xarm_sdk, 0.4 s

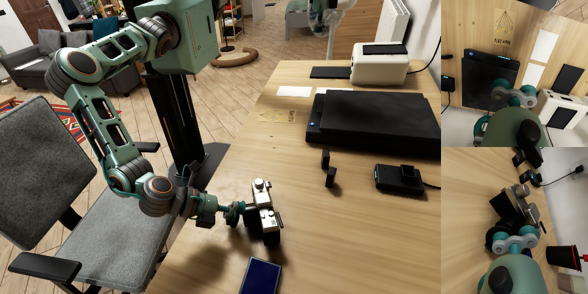R 484 -631 61, 77 40 -50, 55 -1 83, 0. L 581 -15 300, 0 0 -100, 0 100 0, 40. Camera 650 -949 537, -39 69 -61, 91 38 -15
right.set_servo_cartesian([483.6, -630.9, 60.9, 121.2, -12.9, 109.7])
right.set_gripper_position(0)
left.set_servo_cartesian([581.5, -14.8, 300.2, 179.9, 0.0, 180.0])
left.set_gripper_position(850)

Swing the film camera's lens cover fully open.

right.set_servo_cartesian([481.7, -630.7, 62.3, 137.5, -9.7, 106.4])
left.set_servo_cartesian([581.4, -14.8, 300.3, 180.0, 0.0, 180.0])
